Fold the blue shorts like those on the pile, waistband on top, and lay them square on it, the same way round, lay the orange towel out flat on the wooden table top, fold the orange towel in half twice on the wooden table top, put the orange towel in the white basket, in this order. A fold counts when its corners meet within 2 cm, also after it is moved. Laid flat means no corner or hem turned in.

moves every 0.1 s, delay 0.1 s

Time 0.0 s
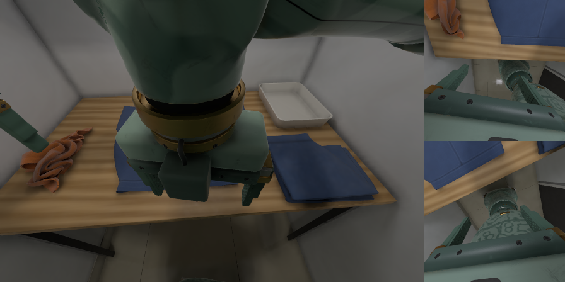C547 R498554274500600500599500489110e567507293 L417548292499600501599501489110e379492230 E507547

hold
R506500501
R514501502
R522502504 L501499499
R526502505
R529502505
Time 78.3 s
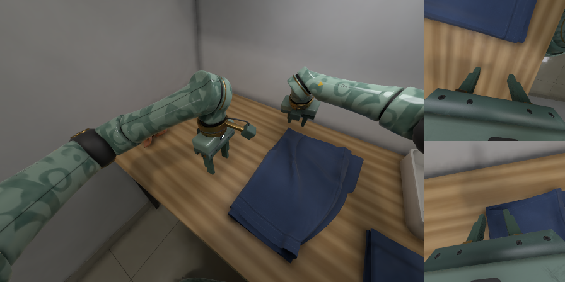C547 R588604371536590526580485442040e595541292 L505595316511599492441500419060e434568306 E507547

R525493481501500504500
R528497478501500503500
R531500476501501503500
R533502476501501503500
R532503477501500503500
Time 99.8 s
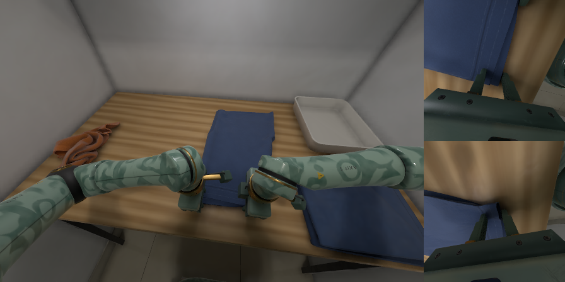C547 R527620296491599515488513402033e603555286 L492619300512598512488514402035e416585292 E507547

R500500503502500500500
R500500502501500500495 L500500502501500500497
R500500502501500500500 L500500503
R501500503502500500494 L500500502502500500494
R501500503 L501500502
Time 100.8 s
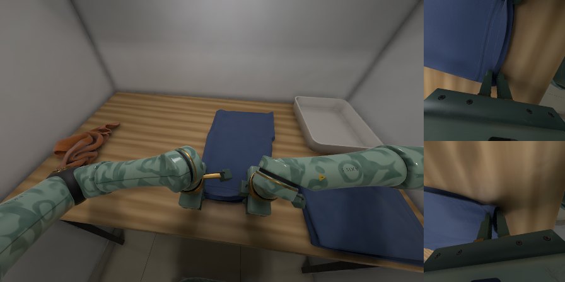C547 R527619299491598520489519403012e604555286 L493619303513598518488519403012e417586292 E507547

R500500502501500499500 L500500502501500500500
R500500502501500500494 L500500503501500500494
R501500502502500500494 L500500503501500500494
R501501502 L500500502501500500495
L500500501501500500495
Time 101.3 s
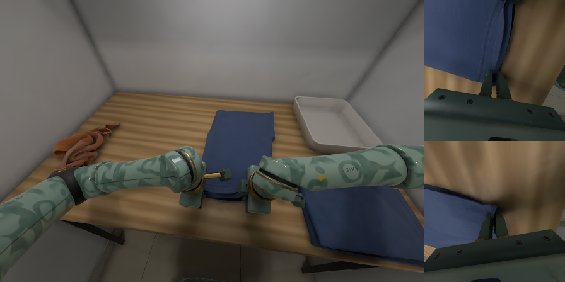C547 R527619300492597522489522403009e604554286 L493619304513597520488522403010e417586292 E507547

hold
hold
R501497500 L500497500
R501494500 L500494500
R500491499 L499491499501500500500
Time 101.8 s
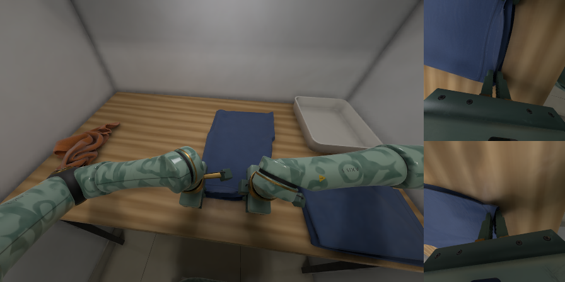C547 R528618300492597524489523403009e604554286 L493618304513597521488523403008e417586292 E507547

R500490498501500500500 L499489498
R500488498 L499488498e502494505
R500487498 L500487498
R500486498 L499486498
R500484498 L499485498501500500500
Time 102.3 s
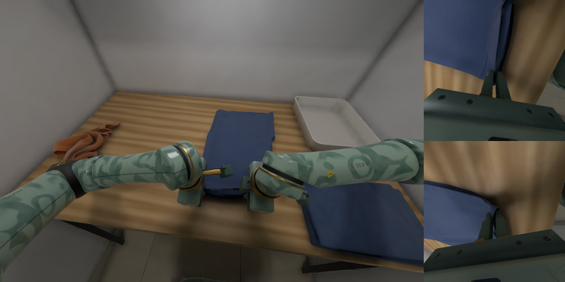C547 R527613300492597524489523403008e604551286 L493612304513597522489524403008e417582295 E507547

R500483497501500499500 L499485497
R499484496 L499484496
R499483495 L499483496
R500482495 L499482495
R500481494 L499482494
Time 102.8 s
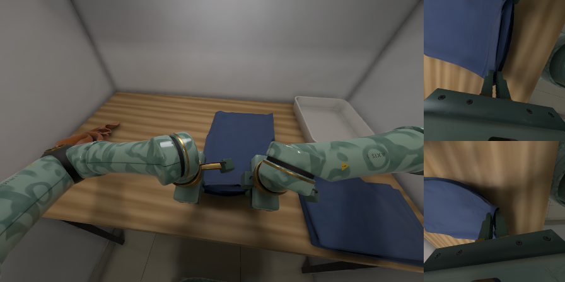C547 R527605298493596525489524404008e604545287 L493605302514596523489525404008e418574300 E507547

R500481494 L498481494
R499481494 L498481494e503481508
R499481494 L498481494500500501500e504481508
R499480494 L499481494
R500479493 L499481494
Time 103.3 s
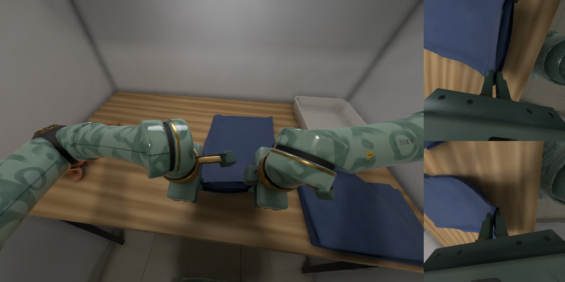C547 R527594295492596525489524404008e603539288 L493594299514596523489525404008e419563305 E507547

R500480493 L499480494
R500480494499500500500 L498480494499500501500
R500480495 L498481495
R500480495499500500500 L499480496499500500500
R500480495498500500500 L499480496498500500500
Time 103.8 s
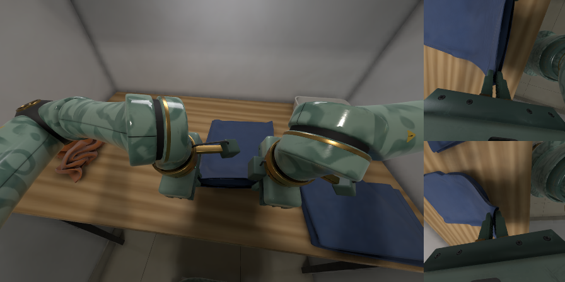C547 R527583293492597525489524403008e603532288 L492583296513597523489524404008e420550309 E507547

R499480496 L499481496498500501500e502483502
R500481496499500500500 L499481496
R500481496499500500500 L499482497499500501500
R500482497498500500500 L499483498
R500483497 L499483498499500500500
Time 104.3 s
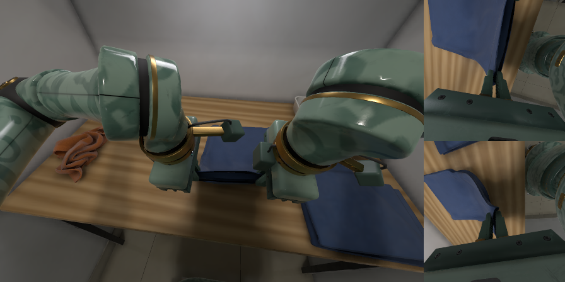C547 R526573291492597523489522403008e602526287 L492573295513597520489521403008e421540310 E507547

R500483497499500500500 L499484498498500500500
R500484497499500500500 L499484498
R500485498499500500500 L499485498499500501500
R500486498 L499486498e502490500
R500487498499500500500 L500488498499500500500e501494500
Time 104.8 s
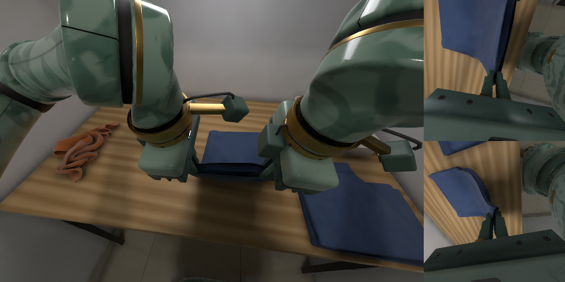C547 R526564289491598520489519402008e602521286 L492564294513598518489519402008e421531309 E507547

R500488498 L500489499
R500489499499501500500 L499490499
R501492498 L499492499499500501500
R501495499
hold
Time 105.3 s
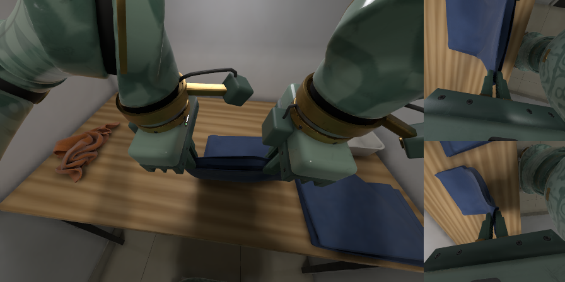C547 R526558289491598519488518402008e602518285 L492558293513598516489517402008e421527309 E507547

hold
hold
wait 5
B502500500
B506500500
B511500500
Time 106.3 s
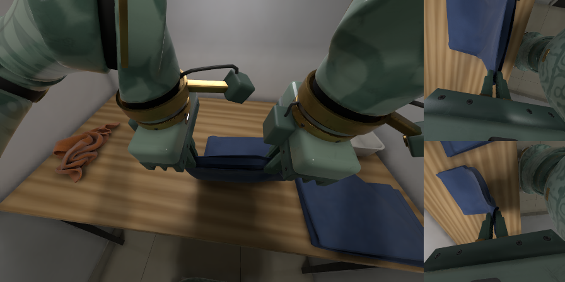C547 R526558289491598519488518402008e602517285 L492558293513598516489517402008e421527309 E507547

B515500500
B519500500
B521500500
B520499500
B518499500
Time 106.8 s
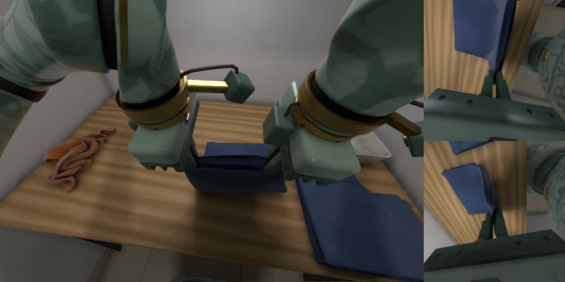C547 R526558289491598519488518402008e602517285 L492558293513598516489517402008e421527309 E507547

B516500500
L499499499 B513500500
B507500500
hold
hold
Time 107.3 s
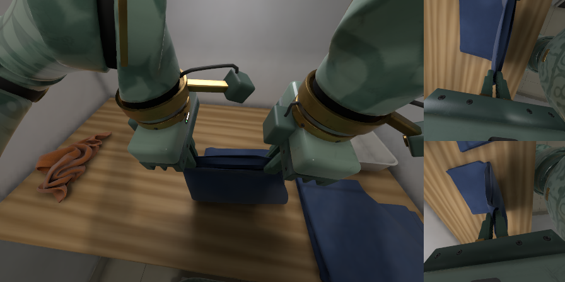C547 R526558289491598519488518402008e602517284 L492558293513598515489517402008e421526308 E507547

hold
hold
R500500500 L500500500500500500500
hold
hold
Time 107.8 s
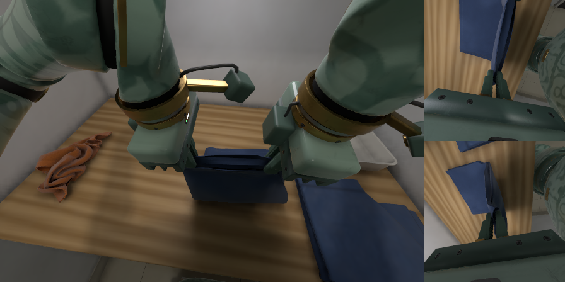C547 R526558289491598519488518402008e602517285 L492558293513598516489517402008e421526309 E507547

R500503503 L500503503
R501506506499500500500 L500506506499500500500
R501507508498499500500 L499508508498500501500
R500508510498499500500 L499509509498499501500
R500510511498500500500 L500510509498499500500
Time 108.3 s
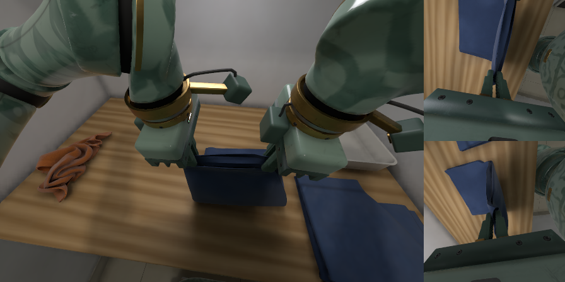C547 R526561292491598517489516402008e602519285 L492561296512598514489515402008e420529309 E507547

R500510511498500500500 L500510511498500500500
R501511512497499501500 L500511512498500501500
R501511514497499501500 L500511513498499501500
R501511515497499500500 L500511515498499500500
R501511517497499500500 L500512516497500500500e499519500
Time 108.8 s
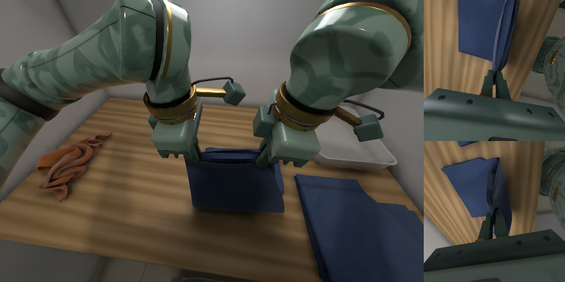C547 R526566298490599512490511401008e603524286 L492566301511599510490511401008e419537309 E507547

R501511518497499500500 L500511517497500500500e501518500
R501511519498500500500 L501511519497499501500e502515500
R501509520498500500500 L501510520498499501500
R502509522497499500500 L502509521497499500500
R502509523496499501500 L502509522497500500500
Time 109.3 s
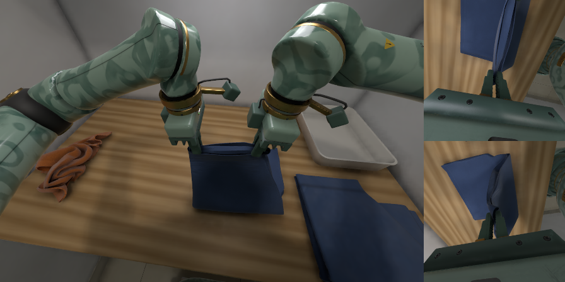C547 R526572308490599506491505401008e602527288 L492573311511599504491505401008e419545309 E507547

R502510524497500501500 L502510523497500500500
R502509524497500500500 L502510523497499501500
R502509524497499500500 L502509524497499501500e509511500
R502511523497499501500 L502510524497499500500
R502512523497499501500 L503511523497499500500
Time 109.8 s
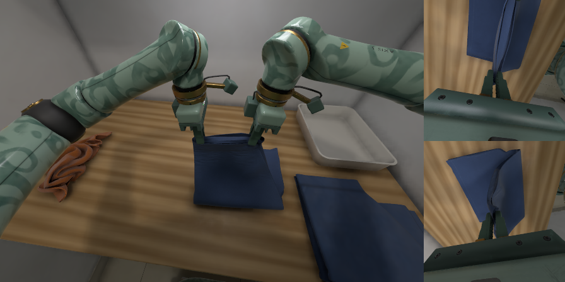C547 R528578321490599499492498400008e598530290 L493578324510599497492498400008e423551309 E507547

R501513523497499500500 L502513523498499500500
R501513523498500500500 L502514523498499500500
R501515522498500500500 L501515521498500500500
R501516520498499500500 L502516520498500500500
R501516519498499500500 L502517519498499500500e515514499
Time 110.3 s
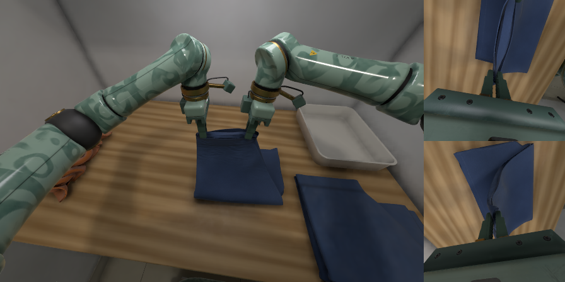C547 R528587335489599492493491401008e592533293 L493587337510599490493491401008e428557309 E507547

R501517518497500501500 L502517518498499500500
R501518517497500501500 L502518517498499500500
R501517517498499500500 L501517516498499500500
R501517515 L501517514
R501517513499500500500 L501517513499500500500
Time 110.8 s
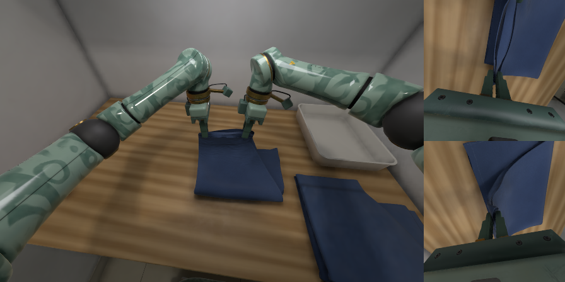C547 R529597345489598486495486401008e583538297 L494597347510598485494486401008e436563309 E507547

R501518512498500500500 L502517513498500500500
R501518512498500500500 L502517512
R501516511499500500500 L501516510499500500500
R501515510499500500500 L501515509
R501515509499500500500 L501514509499500500500
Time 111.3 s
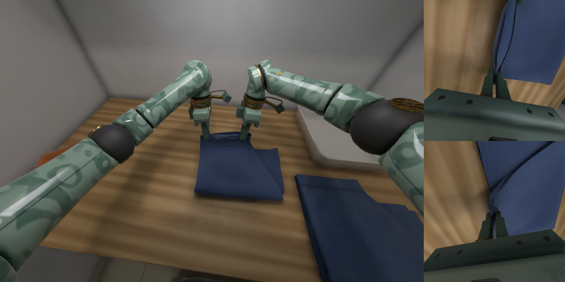C547 R529606351489598483495482402008e573543299 L495606353510598482494482402008e444566308 E507547

R500514508499500500500 L501514508
R500513507499500500500 L501512508500499500500
R500511506499500500500 L500511507500499501500
R501510506499500500500 L501509506
R501509505 L501508505500500500500
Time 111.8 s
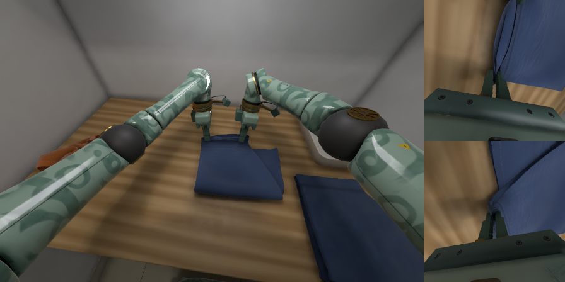C547 R529614355488597480495480402008e562548299 L495614357509597479495480402008e451565307 E507547

hold
hold
hold
L499500500
R500500500
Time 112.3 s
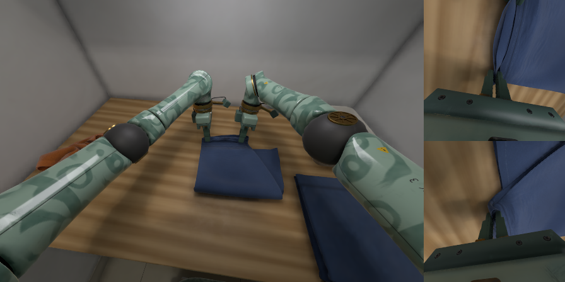C547 R530616357488597480495479402008e555550299 L495616358509597479495479402008e453565307 E507547

hold
hold
hold
R500500503502500500510 L500500503502500500510
R501500506504500500520 L501500506504500500520
R501500507505500500500 L501499506505500500500
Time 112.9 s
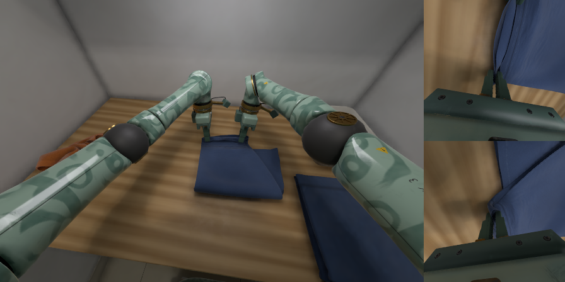C547 R530616357488597481495480402011e555550299 L495616359509598480495480402014e453565307 E507547

R501499506505500500510 L501499505505500499510
R501499505505500499500 L501499505505500499500
R500499505505500499510 L501500505505500500510
R501499505505500500500 L501500505505500500500
R500499505505500500510 L501500505505500499510
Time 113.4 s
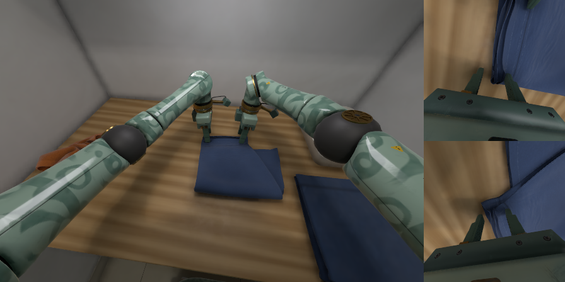C547 R530616361489599490495489401048e561549299 L495616362510599489495489401048e452566307 E507547

R500499505505500500500 L501499505505500499500
R500499505506500500510 L501499505505500500510
R501499505506500500500 L501499505506500500500
R501499505505500500500 L501500504505500499500
hold
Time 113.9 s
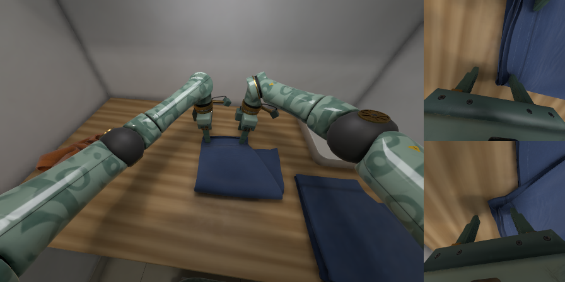C547 R530616364489599500495499400068e566549299 L496616365510599499495499400068e449568307 E507547

L500500501501500500500
L500499500
hold
R500499500
R500500502502500500500 L500500502502500500500
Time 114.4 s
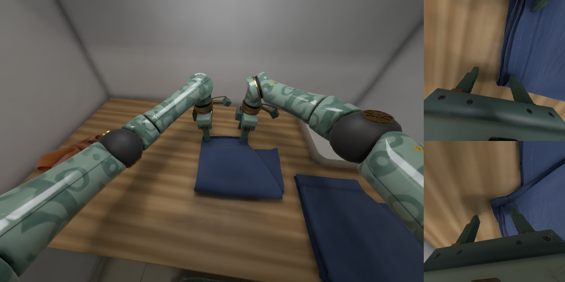C547 R530616364489599502495502400068e567549299 L496616366511599501495502400068e449568306 E507547

R501500505504500500500 L500500505504500500500
R501500506505500499500 L501500506505500500500
R501499507505500499500 L501499507505500500500
R501499507505500500500 L501499507505500499500
R502499507505500500500 L501499507505500499500
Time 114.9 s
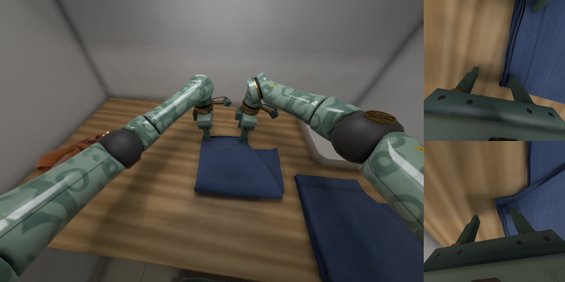C547 R531616367490599509495508400068e569549299 L496617369510599508495508400068e448569306 E507547

R501499507505500500500 L501499507505500500500
R501499508505500500500 L502498508505500500500
R501499509504500500500 L502498509505500499500
R501499509504500499500 L501499509504500499500
R501499509505500499500 L501499509504500500500
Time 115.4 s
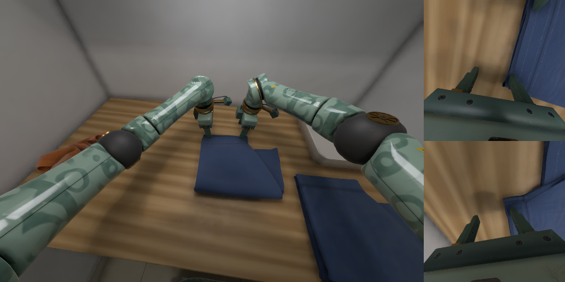C547 R531616371490598517495516401068e569550299 L497616373511598516495516401068e448569306 E507547

R502498509505500500500 L502497509505500500500
R501495506 L501494506
R499491503 L499491503
R499488501 L499489500
R500487499 L499487499
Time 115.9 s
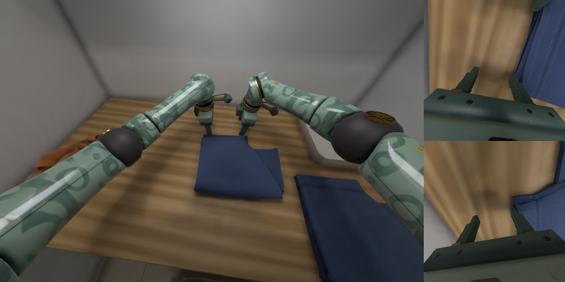C547 R532615376490597523495522403068e568549299 L497615377511597522495523403068e449567307 E507547

R500485498 L500485498
R500484496 L500484496
R500483491500501499500 L499484491
R501483486501501498500 L500484486501501500500
R503484479502501498500 L500484479502501499500
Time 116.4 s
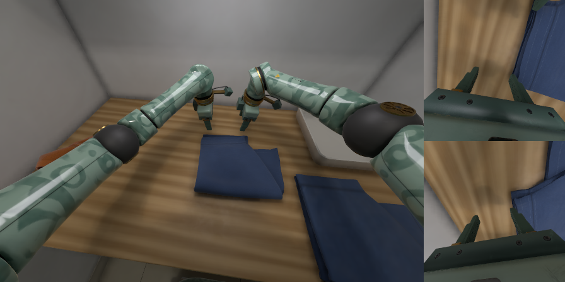C547 R532606374491597523495523403068e572544299 L497606376512597522495523403068e447566307 E507547

R504484473502501497500e532491492 L501485473502501499500
R505485466502501497500 L501486465502501499500
R506487461502501497492 L501488460502501499492e480514493
R508489455502501496500 L501490455502502498500
R509491452502502496500 L500491452502502498500
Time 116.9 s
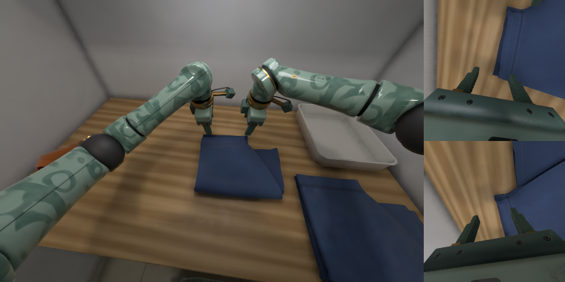C547 R534599358496596528494528404063e590538294 L498599360514595527494528404060e436572305 E507547

R509494451502502496500 L499494451502501499500
R509497452502501496500 L499497452502501499500
R509500454502501496500 L499500455
R509502457502502496500 L498502458501501500500e489502496
R509504461502502496500 L497504462502500500500e491504495
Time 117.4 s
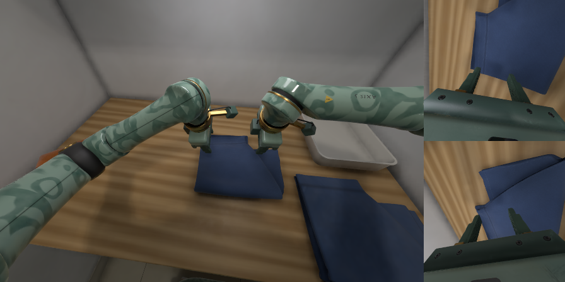C547 R539596336503594533494533406060e604533287 L498595338517593532493534406060e425575302 E507547

R508505464502502496500 L497506466502500500500e492503496
R508507468501502496500 L497507470502500500500e493503497
R508508471501502497500 L496507472502500500500e494503497
R507507474502502497500 L496507475e495503496
R506507476502502497500 L496507479501500500500e496504496
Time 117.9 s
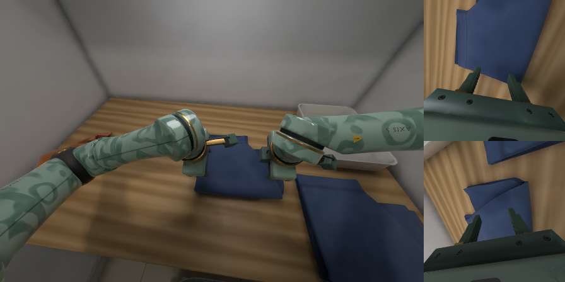C547 R544599314511592537493538408060e609532284 L496599318517591537493539408060e420577299 E507547

R505507479501501497500 L496507481502500500500
R505507482501501497500 L496507483
R505505485501501498500 L497505486501500500500
R504504487501501499500 L498504488501500500500
R502503492 L499503493
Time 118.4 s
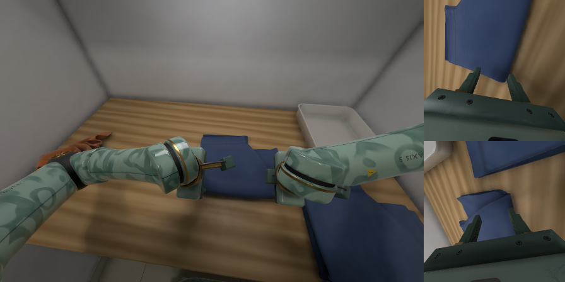C547 R547602304516590540493542409060e608532284 L495602309517590540493541409060e418579298 E507547

L500501498
hold
R500499500
hold
R500501500 L500501500
R500504500 L500503501
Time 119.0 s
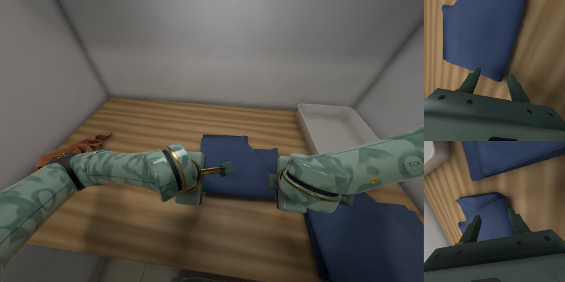C547 R548603302517590540492542410060e608533284 L494603306517590540493542410060e418579298 E507547

R500506500 L500505501
R500507499 L500507500
R500508499 L500508501
R500508500e497501502 L500508501
R500508500e497499502 L500508501
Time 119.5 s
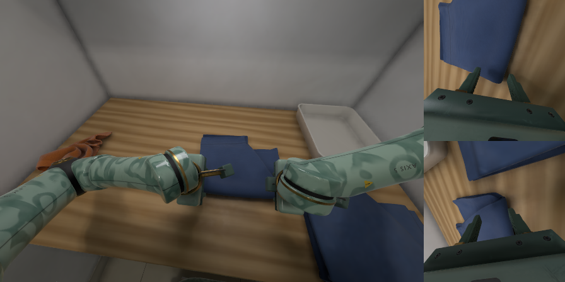C547 R548606302517590540492542410060e608535284 L494606307517590540493542410060e418582295 E507547

R500509500e497500502 L500508501
R500509500 L500509500
R500509500 L500509500
R500509499 L500509500e499510492
R500509499 L500508499
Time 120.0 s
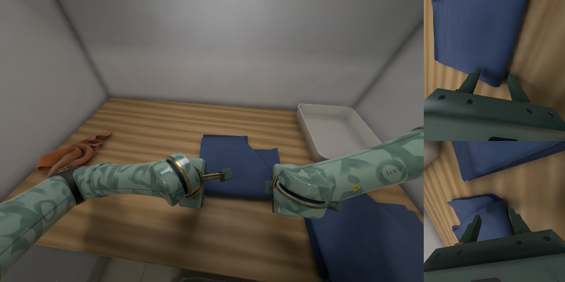C547 R548612302517590541492542410060e607536285 L494612308517590540493542409060e417586292 E507547

R500508500 L500507499
R500506500 L500507500
R500505499 L500506500
R500504499 L500504499
R500502500
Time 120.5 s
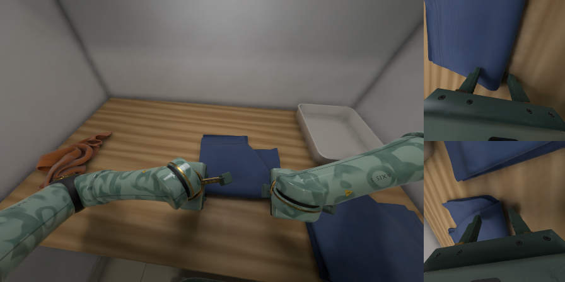C547 R548616302517590540492542410060e606539286 L494616308517590540492542410060e417589289 E507547

R500501500
hold
hold
R500501501500500499495 L500502501500500500496
R500502502500500499490 L500502501500500500491
R500502503 L501502502
